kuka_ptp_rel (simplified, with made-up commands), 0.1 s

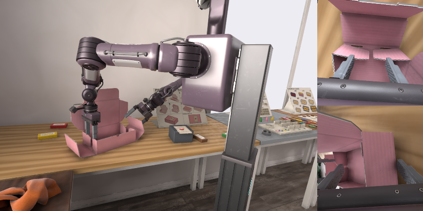R joints 81 46 -118 109 -8 -20 -27, 516 -39 897, 51 55 -66, -14 -71 -70, 110. L joints 92 33 -116 74 -67 8 32, 556 227 881, -1 0 -100, 98 -18 -1, 65. Torso joints 771. Base. Camera -203 769 1261, 54 -81 -23, -83 -56 6

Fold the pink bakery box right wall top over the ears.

R: PTP_REL {A1 -1.83, A2 -0.03, A3 -0.02, A4 -0.01, A5 4.68, A6 -0.69, A7 -1.71}
R: GRIP(109.6)
L: PTP_REL {A1 0.01, A2 -0.06, A3 0.01, A4 -0.05, A5 -0.02, A6 0.02, A7 0.01}
L: GRIP(65.8)
